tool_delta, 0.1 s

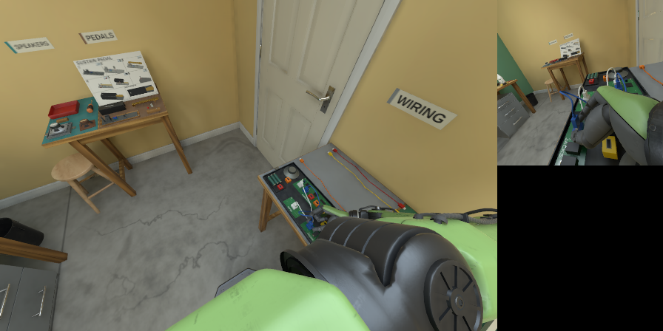R 257 671 228, -70 63 -33, -44 -1 90, 9, tips 16 30 124, 15 65 125, 6 43 71, -10 40 64. Base. Head -29 52. Camera 701, 0 78 62, 100 0 0

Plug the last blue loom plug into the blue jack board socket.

R504500498502502499504t499497500i500500500m500501503r500500501 B500500500
